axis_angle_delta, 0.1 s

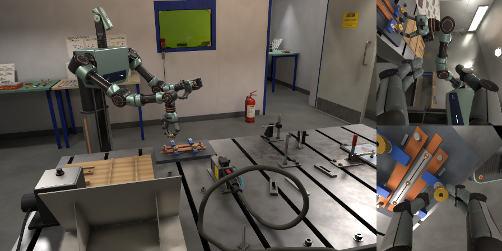R 629 -117 90, -1 -1 -100, -99 15 1, 20, tips 0 -17 145, 12 19 147, -12 20 146. L 546 145 294, -6 -100 -4, -7 -3 100, 64, tips 0 41 146, 12 -40 147, -12 -40 147. Base. Camera 1455 -1427 707, -45 83 -34, 88 47 -4

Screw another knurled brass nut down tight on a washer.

right position: 0.1 0.1 -0.1; rotation: 0.14 -0.48 0.87 0.7; gripper: 0.5; thumb: 0.0 2.0 -0.9; index: 0.0 -1.8 -0.6; middle: 0.0 -1.5 -0.5
left position: 0.0 -0.1 0.0; rotation: 0.47 0.88 -0.09 0.1; gripper: 6.4; thumb: 0.0 -0.1 0.0; index: 0.0 0.0 0.0; middle: 0.0 0.0 0.0
base: 0.0 0.0 0.0
